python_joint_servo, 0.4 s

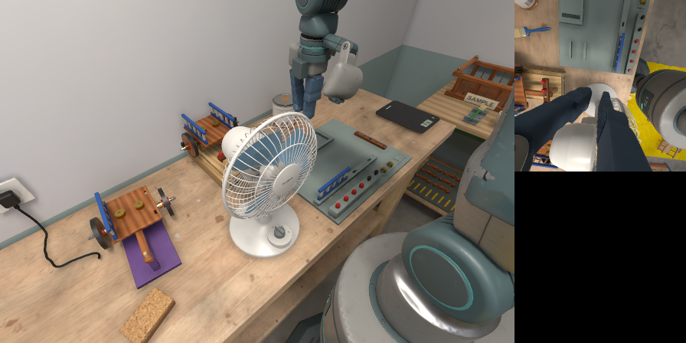R joints 26 5 115 1 60 -98, 409 -178 319, 0 2 -100, -95 31 0, 16. Torso joints 273. Base. Camera 131 303 658, 49 -52 -70, -75 -66 -4
arm.servo_j([0.450, 0.090, 2.010, 0.019, 1.047, -1.714])
arm.gripper.move(0.016)
torso.move(0.273)
base.move(0.000, 0.000, 0.000)

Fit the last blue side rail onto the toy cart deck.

arm.servo_j([0.634, 0.175, 2.202, 0.000, 0.771, -2.009])
